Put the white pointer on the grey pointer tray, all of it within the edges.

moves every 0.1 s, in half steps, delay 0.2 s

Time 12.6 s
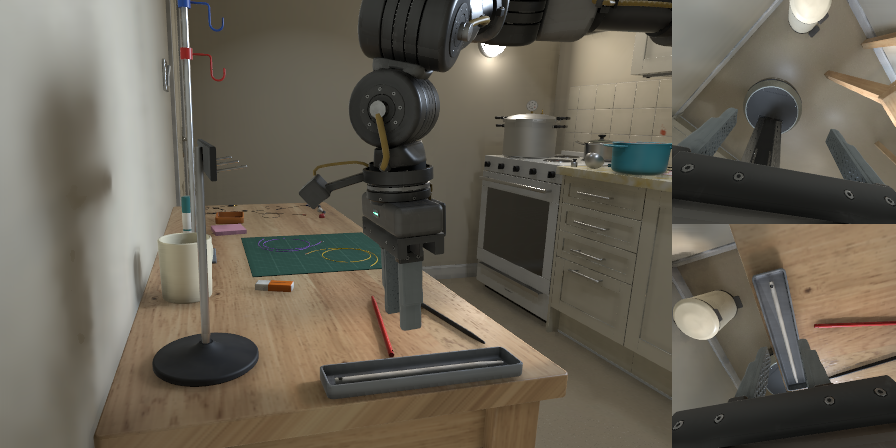C512 R520551375507600502477500597043e554464416 L644492325500600500423500564110e700389310

R500488500501500498540e501486496
R500500500500500500531e501498498
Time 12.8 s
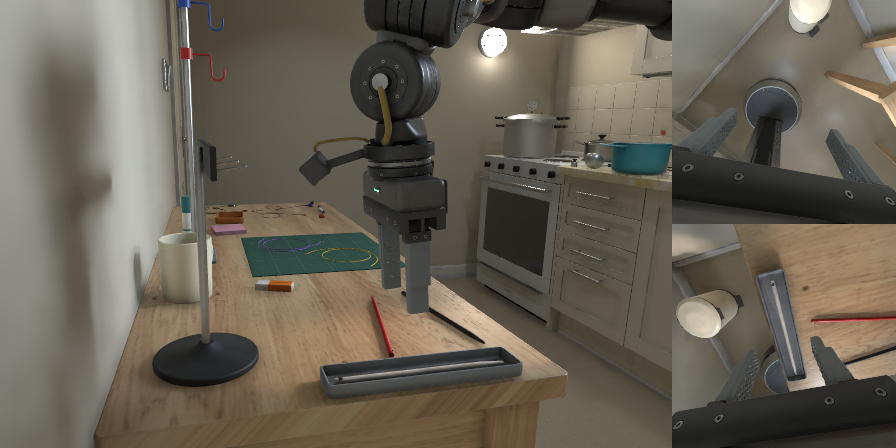C512 R521546375508600502477500597071e554459417 L644492325500600500423500564110e701390310

hold
hold
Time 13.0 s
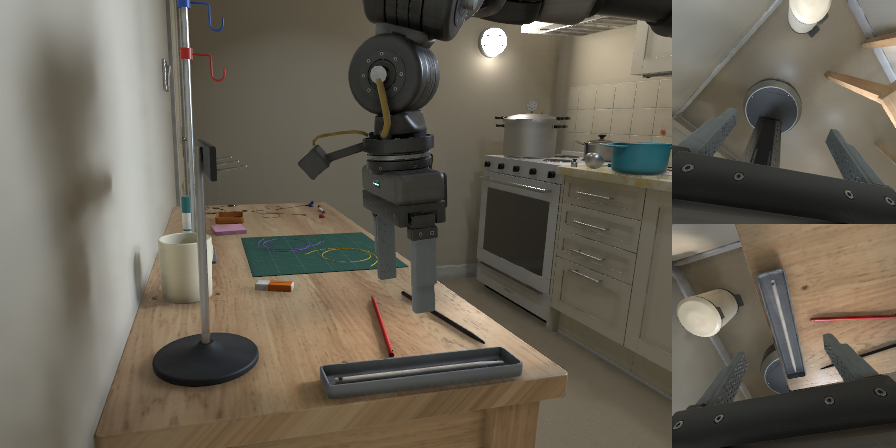C512 R520546375508600502477500597100e554457416 L644492325500600500423500564110e700389310

hold
hold
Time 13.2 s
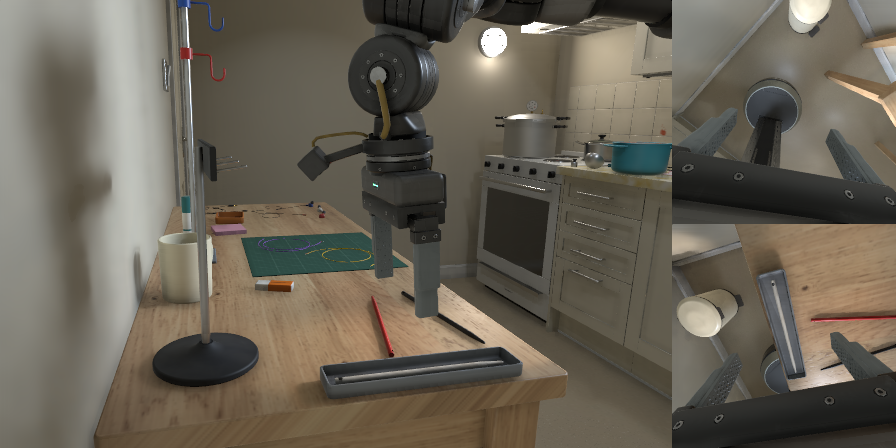C512 R520546375508600502477500597110e554457416 L643492325500600500423500564110e700389310

hold
hold
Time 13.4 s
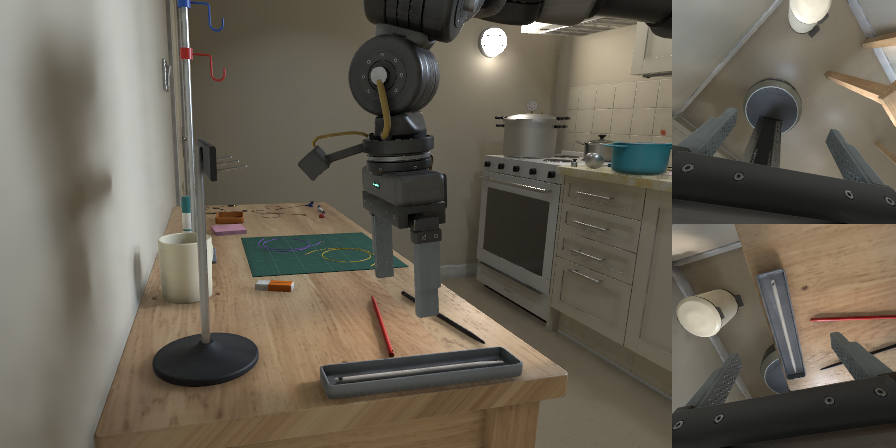C512 R520546375508600502477500597110e554457416 L644492325500600500423500564110e700389310

hold
hold
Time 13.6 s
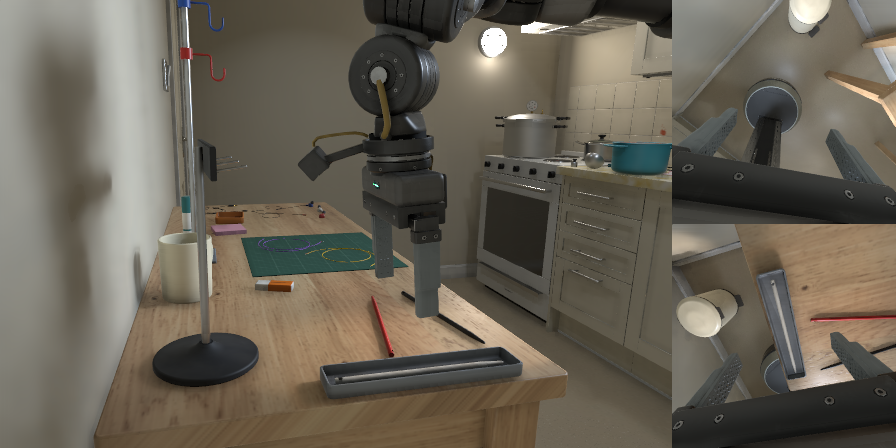C512 R520546375508600502477500597110e554457416 L644492325500600500423500564110e700389310

hold
hold
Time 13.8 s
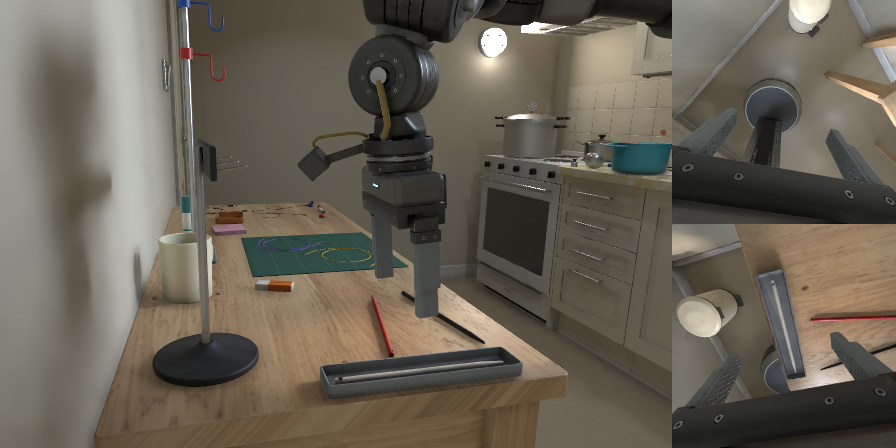C512 R520546375508600502477500597110e554457416 L644492325500600500423500564110e700389310

hold
hold
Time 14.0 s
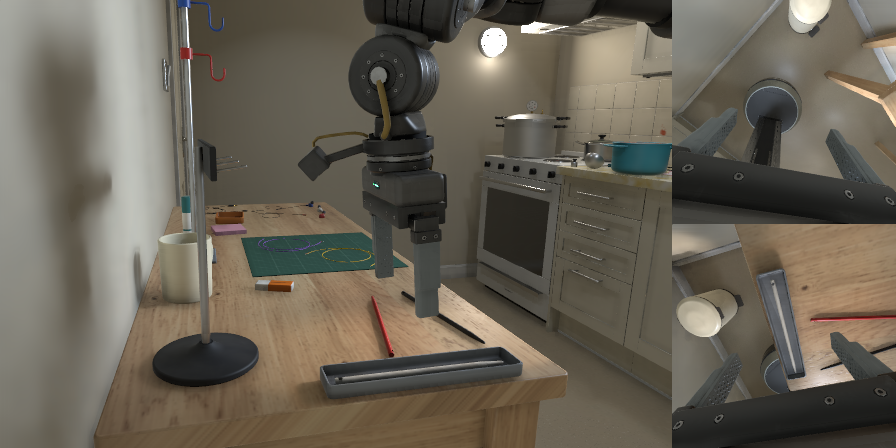C512 R520546375508600502477500597110e554457416 L644492325500600500423500564110e700389310

done
